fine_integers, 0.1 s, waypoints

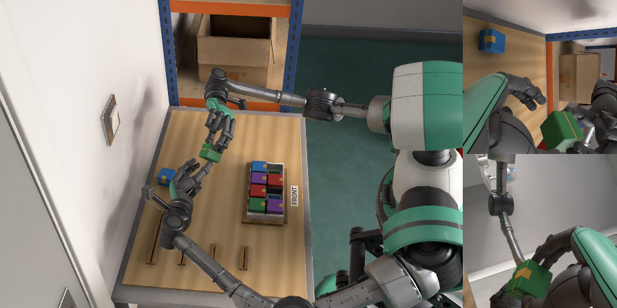R 580 -46 214, 15 82 -55, -65 50 58, 39, tips 15 18 124, 24 73 126, 6 73 125, -10 42 57, -22 41 51. L 603 6 188, -43 -87 23, -67 48 57, 60, tips 15 -9 124, 24 -84 126, 6 -84 126, -10 -40 66, -21 -39 59. Base. Camera 345 778 1016, 16 -70 -70, -97 -23 1
58047,-4612,21404,-7564,23050,11574,3946,1511,1833,12435,2424,7265,12566,608,7295,12512,-1040,4202,5654,-2169,4132,5141,60336,601,18832,10353,-8729,4127,6001,1512,-906,12447,2402,-8398,12563,602,-8418,12561,-989,-4010,6581,-2139,-3910,5916,0,0,0

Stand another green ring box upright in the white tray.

56446,-6792,21433,-7350,24094,10815,2497,1598,2903,12262,2357,6603,12458,646,6752,12412,-1060,4222,5613,-2096,4047,5220,61169,2406,18476,11883,-10849,4422,6097,1520,-916,12449,2400,-8418,12563,599,-8438,12564,-954,-4011,6596,-2091,-3906,5880,-22,30,1
